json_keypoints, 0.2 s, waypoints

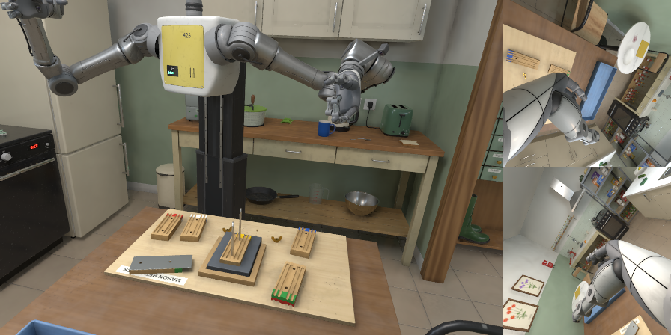R 556 -80 1474, 5 100 -3, 98 -6 -18, 104, tips 9 -10 133, 25 112 135, 7 113 135, -11 113 131. L 292 665 1272, 99 -13 1, -5 -29 96, 47, tips 11 -7 134, 17 -94 135, 7 -47 80, -11 -43 72. Camera 1005 912 1370, -78 -51 -35, -56 83 4
{"right": {"points": [549.5, -200.2, 1478.0, 495.0, -76.9, 1485.6, 616.4, -83.8, 1463.0], "thumb": [8.8, -9.9, 133.1], "index": [24.9, 112.2, 134.9], "middle": [6.5, 112.7, 135.4], "ring": [-11.4, 113.1, 131.4]}, "left": {"points": [172.8, 680.6, 1271.2, 290.2, 655.2, 1304.4, 293.3, 674.5, 1240.0], "thumb": [11.4, -7.2, 134.3], "index": [16.5, -94.2, 135.1], "middle": [6.6, -47.2, 80.4], "ring": [-10.6, -43.5, 71.7]}}

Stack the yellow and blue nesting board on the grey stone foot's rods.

{"right": {"points": [549.5, -200.5, 1478.0, 494.9, -77.2, 1485.7, 616.4, -84.1, 1463.2]}, "left": {"points": [163.4, 678.1, 1232.3, 284.6, 672.8, 1260.8, 281.8, 678.3, 1193.3], "thumb": [11.6, -7.0, 134.3], "index": [16.4, -94.2, 135.1], "middle": [6.1, -47.2, 80.1], "ring": [-10.6, -43.5, 71.9]}}
